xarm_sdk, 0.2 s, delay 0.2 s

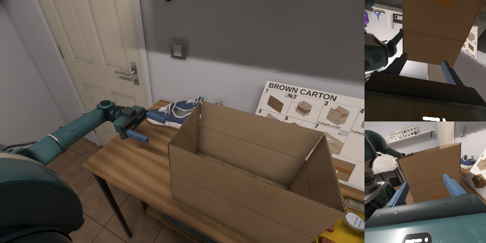R 432 -259 200, 1 100 0, 100 -1 1, 87. L 433 312 198, -1 -100 -4, 100 -1 6, 88. Base. Head 27 38. Camera 106 39 553, 70 36 -62, 45 -89 0
right.set_servo_cartesian([432.1, -259.2, 200.4, 92.9, -89.6, 176.7])
right.set_gripper_position(676)
left.set_servo_cartesian([433.2, 311.7, 197.6, 120.1, 85.9, 29.4])
left.set_gripper_position(677)
base.move(0.0, 0.0, 0.0)
head.move(27.0, 38.0)

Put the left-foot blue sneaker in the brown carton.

right.set_servo_cartesian([432.5, -259.4, 200.1, 91.8, -89.6, 177.9])
left.set_servo_cartesian([447.3, 315.3, 181.0, 132.0, 60.7, 28.5])
left.set_gripper_position(589)
base.move(-0.1, 0.2, 0.0)
